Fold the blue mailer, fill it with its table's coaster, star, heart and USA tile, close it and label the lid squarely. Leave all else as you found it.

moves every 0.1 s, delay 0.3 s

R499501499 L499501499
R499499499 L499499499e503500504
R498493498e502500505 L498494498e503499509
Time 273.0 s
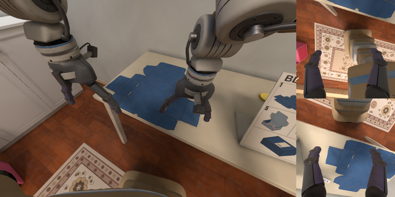C548 R530575300500600500402500522126t500426646i500574647e574494270 L461560298500600500598500478126t500575646i500426647e406485285

R498485498e502497507 L498486498e503495513
R499479499e501491506 L499480498e505490513
R499474499e500486504 L499475498e506486510
R499476499e499486503 L499476499e506483507
R499479498e499485502 L499478499e505481503
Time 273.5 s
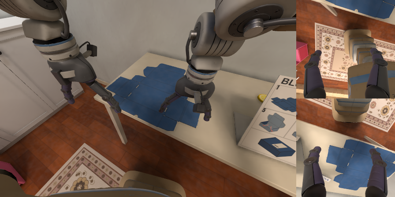C548 R530574301500600500402500522126t500426646i500574647e575497272 L461560298500600500598500478126t500575646i500426647e406489289

R499481499e499483501 L499482499e504480501
R499480499e498481500 L499481499e504479500
R499481499e499481499 L499481499e503479500
R499482498e499480499 L499481498e503479500
R499482499e499479499 L499482498e503479500
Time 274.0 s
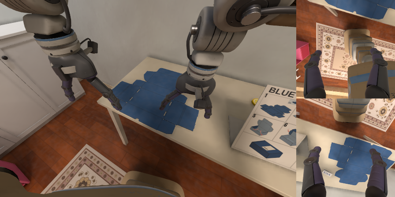C548 R531573302500600500402500522126t500426646i500574647e575501274 L462558300500600500598500478126t500575646i500426647e407491292

R499481499e499479499 L499482499e503479500
R499483498e499482500 L499484499e503480501
R499487498e500483502 L498487499e502481503
R498495499 L498495498
hold
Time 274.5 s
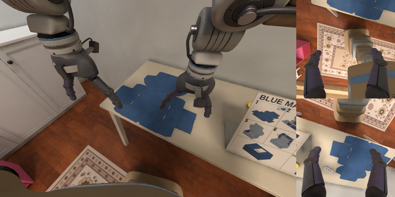C548 R531573303500600500402500522126t500426646i500574647e575501275 L462559301500600500598500478126t500575646i500426647e408491293

R499501499
hold
hold
hold
hold
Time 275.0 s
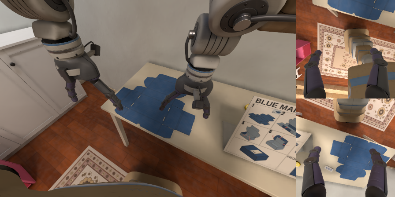C548 R531576304500600500402500522126t500426646i500574647e575501276 L462561301500600500598500478126t500575646i500426647e408491294

hold
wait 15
R513514496501500500500t500503500i500497500e515499497 L498519506500479500500t500497500i500504500e502499500
R528528493502500499500t500512500i500488500e529498494 L498538513499458499500t500488500i500512500e502498500
R535533492t500512500e532499492 L498545515498450499500t500488500i500512500e504502504
R536533491501500500500t500510499i500490499e532505494 L497545515499449499500t500490500i500511500e504513513
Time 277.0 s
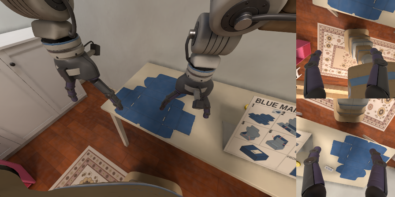C548 R531575304500600500402500522126t500426646i500574647e575501276 L462560301500600500598500478126t500575646i500426647e408491294

R535533491501500500500t500507500i500490500 L496546515499448499500t500493500i500511500e502523520
R533531492502500500500t500505500i500489500 L497544515499449498500t500495500i500511500e501528522
R534532492502500499500t500505500i500488500 L497545515500449498500t500495500i500511500e500533522
R535533492t500506500i500489499 L497545514500449498500t500494500i500511498e500534520
R534533492501500499500t500507500i500488494 L497545514500449498500t500493500i500511494e501532517
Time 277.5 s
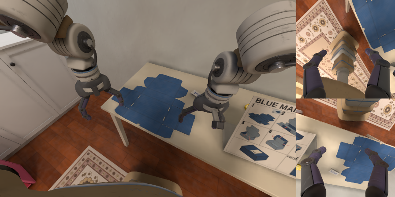C548 R549591300500600503402500522101t500441646i500558647e592503273 L461582309501600497580501560100t500559646i500442647e408496299

R534533492502500499500t500508500i500488488e531525492 L497545515501449498500t500492500i500512488e503530515
R535533492502500499500t500508499i500488486 L497545515501449499500t500492498i500512486e505532514
R532530492502501499500t500508496i500489490 L497541513501453498500t500492495i500511490e505530511
R519518494t500508492i500490495 L498527508501471499500t500492492i500510495e504518507
R505506497t500509489i500490498 L498510502501490499500t500491489i500510498e503505502
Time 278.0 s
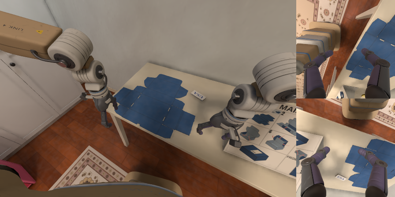C548 R568609297501600505402500522071t500451646i500538641e608515270 L461606318506600500498500600071t500549646i500462641e408514308

Rt500511488i500494499 Lt500488488i500506499
Rt500509492i500495500 Lt500490492i500505500
Rt500507496 L499500499500500500500t500493496
Rt500505499 Lt500495499
Rt500505500 Lt500495500
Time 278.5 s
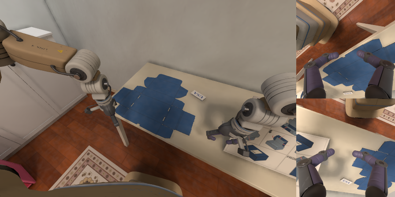C548 R577617295502600507403500523040t500466634i500523631e615521267 L460618322507600503454500589040t500534634i500477631e408522311

R497501499t500506500 L499501499t500496500
Rt500505499i500496498 Lt500495499i500504498
Rt500503500i500500499 Lt500497500i500499500
R499500499t500502499i500495498 Lt500497499i500505498
Rt500500501i500502501 Lt500500501i500498501
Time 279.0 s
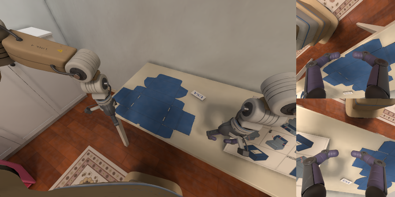C548 R577617295502600507403500523028t500476630i500520631e615521267 L460617322506600503454500589027t500524630i500480631e408522311

Rt500499500 B501503498
Rt500499500 B505510493
B511521485
B517533478
B522542472
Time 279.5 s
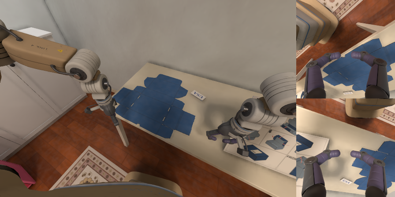C548 R576617295502600507403500523024t500479630i500520630e615521268 L460617322506600503454500589024t500521630i500480631e408522311

B526548467
B529554462
B530555461
B530556461
B529554463
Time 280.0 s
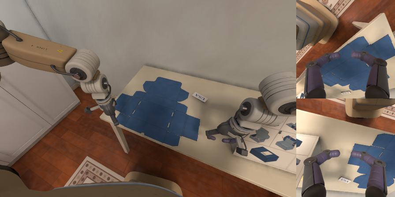C548 R576618295502600507403500523025t500479630i500520631e615521267 L460617322506600503454500589025t500521630i500480631e409522308

B527550466
B523543471
B518534478
B513524486
B507512493
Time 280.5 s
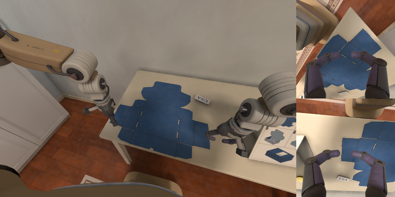C548 R574617294502600507403500523025t500479630i500520631e612519266 L458617320506600503454500589025t500521630i500480631e404521306

hold
hold
hold
hold
hold
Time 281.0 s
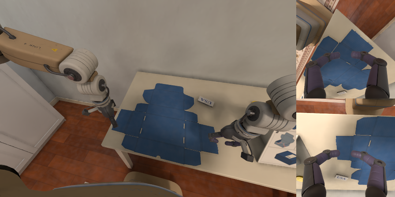C549 R577616290502600507403500523025t500479630i500520631e616518261 L460616317507600504455500589025t500521630i500480631e407519306

hold
hold
hold
hold
R508513507501500503500 L495513511498484497500
